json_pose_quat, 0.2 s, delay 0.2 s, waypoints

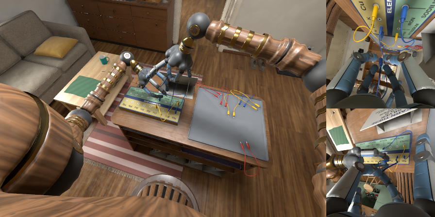R 631 164 301, 0 34 -94, -82 -54 -20, 0, tips 0 -8 164, 129 0 171, 0 7 164, -115 0 177. L 612 190 182, -23 -85 -46, 61 24 -75, 29, tips 0 24 179, 25 0 179, 0 -25 179, -25 0 179. Base. Camera 105 25 810, 52 17 -83, 31 -95 0
{"right": {"position": [0.631, 0.164, 0.301], "rotation": [0.154, -0.874, 0.454, 0.082], "gripper": 0.000, "thumb": [0.000, -0.008, 0.164], "index": [0.129, 0.000, 0.171], "middle": [0.000, 0.007, 0.164], "ring": [-0.115, 0.000, 0.177]}, "left": {"position": [0.612, 0.190, 0.182], "rotation": [0.074, 0.342, 0.785, -0.512], "gripper": 0.029, "thumb": [0.000, 0.024, 0.179], "index": [0.025, 0.000, 0.179], "middle": [0.000, -0.025, 0.179], "ring": [-0.025, 0.000, 0.179]}, "base": [0.000, 0.000, 0.000]}

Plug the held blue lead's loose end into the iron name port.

{"right": {"rotation": [0.156, -0.873, 0.455, 0.081], "gripper": 0.001, "thumb": [0.000, -0.001, 0.159], "index": [0.130, 0.000, 0.170], "middle": [0.000, -0.002, 0.157], "ring": [-0.116, 0.000, 0.177]}, "left": {"gripper": 0.013, "thumb": [0.000, 0.014, 0.179], "index": [0.016, 0.000, 0.179], "middle": [0.000, -0.016, 0.179], "ring": [-0.016, 0.000, 0.179]}}
